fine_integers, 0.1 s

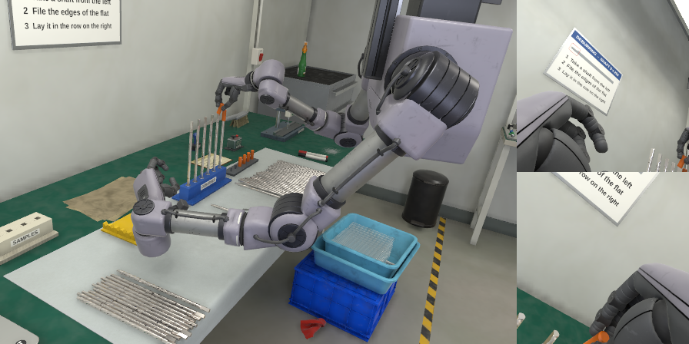R 495 -468 302, 36 -21 -91, 79 -46 41, 5, tips 15 36 124, 21 56 125, 5 56 125, -12 42 56, -28 39 51. L 549 -76 199, -20 -98 -9, -74 21 -64, 9, tips 15 -29 108, 22 -63 109, 5 -43 74, -11 -40 66, -27 -38 59. Base. Camera 258 923 646, 6 -93 -38, -99 -11 11
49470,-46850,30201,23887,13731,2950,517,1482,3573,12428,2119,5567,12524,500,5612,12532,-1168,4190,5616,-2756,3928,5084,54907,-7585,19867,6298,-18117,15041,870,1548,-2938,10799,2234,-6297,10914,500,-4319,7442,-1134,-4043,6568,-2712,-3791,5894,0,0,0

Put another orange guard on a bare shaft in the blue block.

49999,-47050,30020,25038,14385,2071,0,1658,5173,11823,2024,4632,12157,500,4847,12147,-1145,4115,5644,-2724,3899,5161,54966,-7581,19898,6291,-18122,15042,855,1557,-2943,10799,2257,-6278,10917,500,-4328,7376,-1156,-4052,6519,-2739,-3785,5903,9,-1,-1
